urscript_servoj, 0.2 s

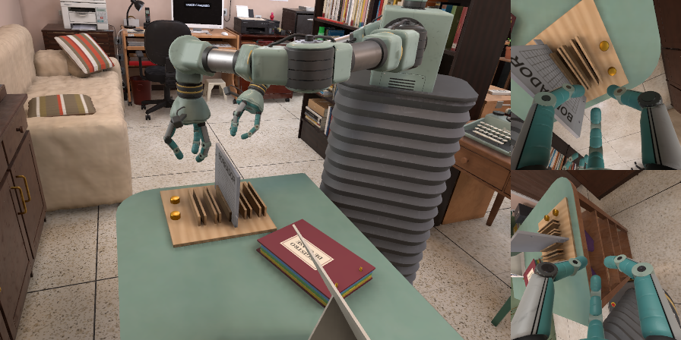R joints 68 11 -87 93 -132 56 -8, 488 166 110, 16 65 -75, -18 -73 -66, 30, tips 0 -23 146, 20 11 147, -20 11 147. L joints 86 64 -91 81 -123 103 22, 503 484 164, -1 -1 -100, 80 61 -1, 39, tips 0 28 146, 24 -14 146, -24 -14 146. Torso joints 435. Base. Camera 123 1264 567, 23 -86 -46, -95 -29 7
servoj([1.1844, 0.1979, -1.5260, 1.6277, -2.2959, 0.9735, -0.1341]) # right
rq_move(202) # right
set_thumb([0.000, -0.023, 0.146]) # right
set_index([0.020, 0.011, 0.147]) # right
set_middle([-0.020, 0.011, 0.147]) # right
servoj([1.5006, 1.1222, -1.5831, 1.4092, -2.1461, 1.8008, 0.3761]) # left
rq_move(185) # left
set_thumb([0.000, 0.028, 0.146]) # left
set_index([0.024, -0.014, 0.146]) # left
set_middle([-0.024, -0.014, 0.146]) # left
set_torso([0.435])
set_base([0.000, 0.000, 0.0000])

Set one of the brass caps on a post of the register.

servoj([1.1843, 0.1986, -1.5258, 1.6295, -2.2967, 0.9734, -0.1331]) # right
servoj([1.3828, 1.0151, -1.5659, 1.1846, -2.1079, 1.6576, 0.3163]) # left
set_index([0.023, -0.014, 0.146]) # left
set_middle([-0.023, -0.014, 0.146]) # left
set_base([0.000, 0.000, -0.0002])
